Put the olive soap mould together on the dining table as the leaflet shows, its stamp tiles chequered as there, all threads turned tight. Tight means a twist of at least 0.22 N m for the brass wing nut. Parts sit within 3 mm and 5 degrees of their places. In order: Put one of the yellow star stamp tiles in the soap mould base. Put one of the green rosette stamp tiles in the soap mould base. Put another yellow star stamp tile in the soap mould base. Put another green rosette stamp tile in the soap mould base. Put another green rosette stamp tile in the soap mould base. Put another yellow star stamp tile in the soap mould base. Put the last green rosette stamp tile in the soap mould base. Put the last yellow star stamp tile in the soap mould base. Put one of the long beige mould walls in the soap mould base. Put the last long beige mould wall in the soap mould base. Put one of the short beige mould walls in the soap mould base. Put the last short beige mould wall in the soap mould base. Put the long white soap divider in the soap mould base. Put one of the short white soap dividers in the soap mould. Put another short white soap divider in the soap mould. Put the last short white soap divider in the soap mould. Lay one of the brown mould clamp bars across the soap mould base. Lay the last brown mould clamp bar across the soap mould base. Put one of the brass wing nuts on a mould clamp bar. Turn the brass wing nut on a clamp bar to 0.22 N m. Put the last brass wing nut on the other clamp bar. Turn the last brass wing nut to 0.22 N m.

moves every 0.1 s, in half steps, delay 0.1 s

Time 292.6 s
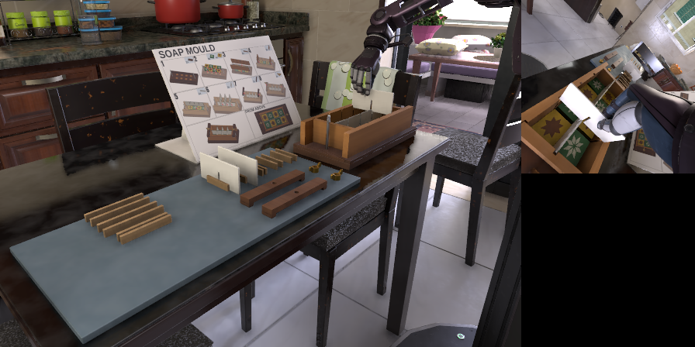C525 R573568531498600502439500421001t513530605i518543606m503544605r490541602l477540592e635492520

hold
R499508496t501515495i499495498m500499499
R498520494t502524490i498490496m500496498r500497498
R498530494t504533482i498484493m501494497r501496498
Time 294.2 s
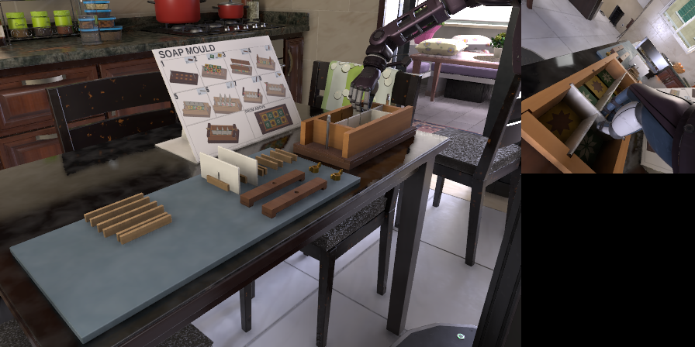C525 R573581530498600502439500421010t513527604i518549606m504549604r490547602l477546592e633500521

Rt500501500l500505500
Ri500498499l500503500
hold
hold
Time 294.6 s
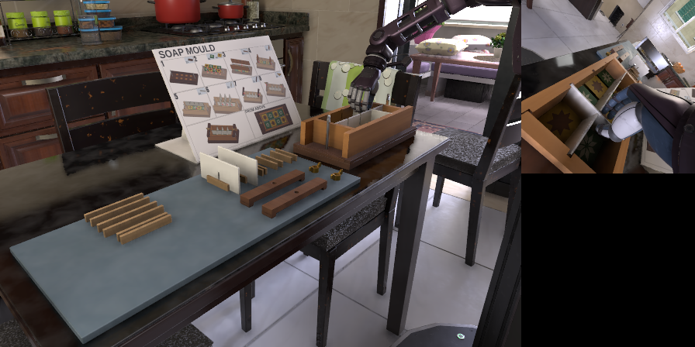C525 R573581531498600502439501421017t513524604i518554605m504553605r490554602l477556592e633500521

R498484499
R497468497t499498500i499502500m500502500r500503500l500502500
R488464489
R472468477m500502500r500502500
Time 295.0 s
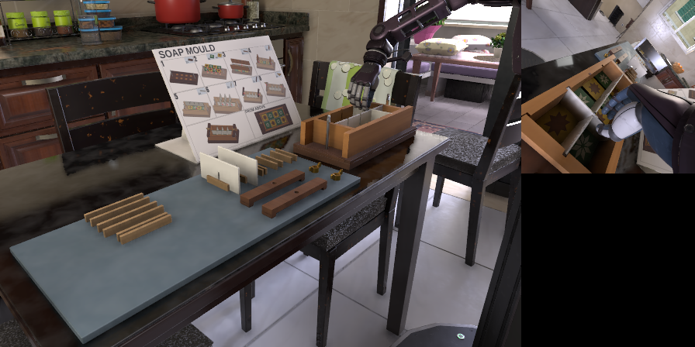C525 R572576530498600502439501421019t513523604i517555605m504555605r490556602l477557592e633497521

R447472459
R424474445
R413476438500498500500
R412478434
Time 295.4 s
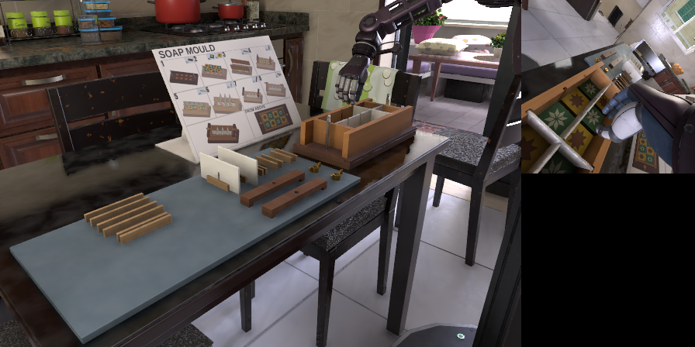C525 R560571521498600502439501421021t512523604i517556605m503555605r490556602l477558592e629494522

R412482434
R410482432
R410484432
R409488430499498502500
